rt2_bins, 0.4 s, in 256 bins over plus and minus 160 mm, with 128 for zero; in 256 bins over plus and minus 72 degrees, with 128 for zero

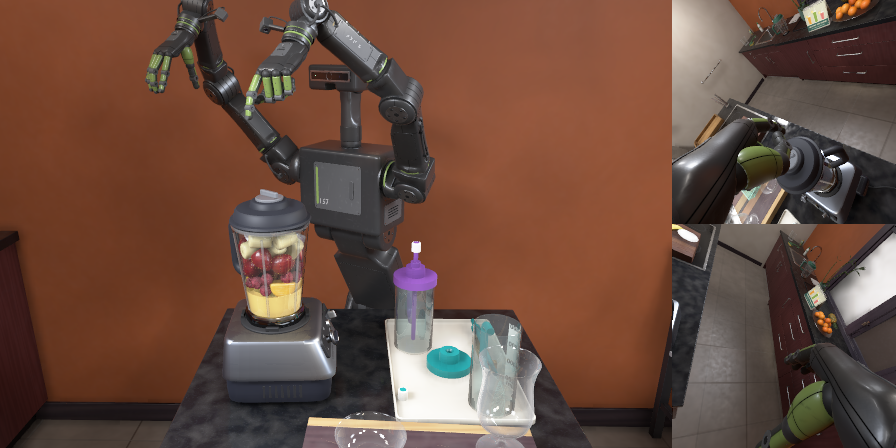R 431 -259 1502, 0 0 -100, 100 0 0, 96, tips 15 -12 123, 21 106 124, 4 106 125, -13 107 122, -28 104 102. L 530 138 1470, 0 0 -100, -100 0 0, 0, tips 32 -81 93, 29 -110 121, 5 -41 65, -10 -37 62, -22 -37 56. Base. Camera 1402 867 1604, -79 -53 -31, -55 83 -1

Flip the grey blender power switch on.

0 128 128 128 128 128 128 0 128 128 128 128 128 128 128 128 128 128 128 128 128 128 128 122 133 119 122 133 138 255 128 129 129 128 128 128 128 128 128 128 127 125 128 127 127 128 128 128
